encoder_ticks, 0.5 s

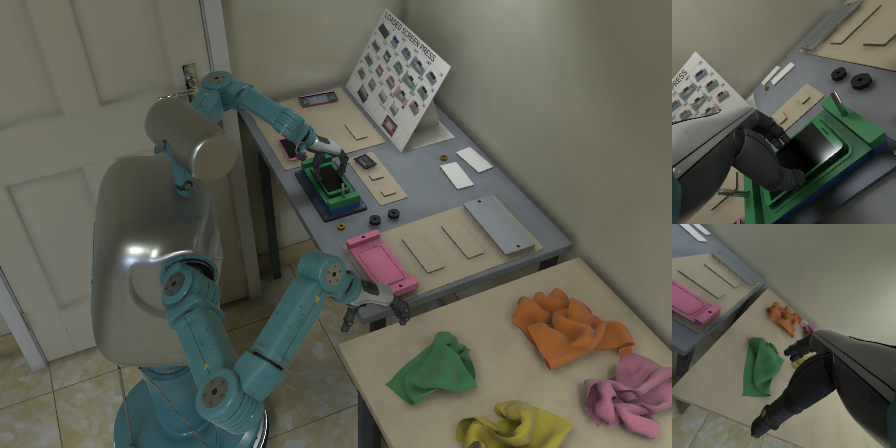R joints 140 84 -92 123 87 -86 39, 474 -370 194, 0 0 -100, 100 0 0, 96, tips 15 -12 123, 21 106 124, 4 106 125. L joints 111 67 -90 129 59 -81 74, 525 281 65, 1 -1 -100, -98 -18 0, 47, tips 15 -16 125, 21 -77 126, 4 -80 125. Torso joints 156. Base. Camera 215 -1255 1318, 15 72 -68, 97 -23 -2
3639,3003,1002,3444,3037,1072,2490,96,15,-12,123,21,106,124,4,106,125,3312,2816,1025,3512,2719,1129,2892,47,15,-16,125,21,-77,126,4,-80,125,156,0,0,2048

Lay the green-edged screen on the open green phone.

3639,3002,1002,3443,3037,1072,2490,96,15,-12,123,21,106,124,4,106,125,3303,2816,1021,3513,2708,1135,2896,51,15,-13,124,21,-80,125,4,-81,125,156,0,0,2048
